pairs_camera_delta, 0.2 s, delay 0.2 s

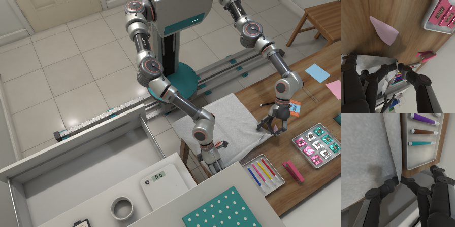R 199 268 1089, 29 84 46, 41 33 -85, 0, tips 0 -7 145, 23 77 146, 0 10 147, -23 86 142. L 505 93 1153, -4 92 40, 61 34 -72, 0, tips 0 7 145, 23 -91 138, 0 -10 146, -23 -78 145. Base. Camera 1857, 1 -49 -87

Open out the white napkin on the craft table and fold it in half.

R: position x=+1 y=+2 z=+2 rotation rx=+0.1 ry=+0.0 rz=+0.1 thumb thumb_x=+0 thumb_y=+19 thumb_z=-10 index index_x=+0 index_y=+0 index_z=+0 middle middle_x=+0 middle_y=-28 middle_z=-16 ring ring_x=+0 ring_y=+2 ring_z=-1 | L: position x=+4 y=+7 z=+1 rotation rx=-1.7 ry=+1.0 rz=-0.2 thumb thumb_x=+0 thumb_y=-36 thumb_z=-27 index index_x=+0 index_y=+8 index_z=+4 middle middle_x=+0 middle_y=+48 middle_z=-40 ring ring_x=+0 ring_y=+0 ring_z=+0 | base forward=+0 left=+0 turn_left=+0.0
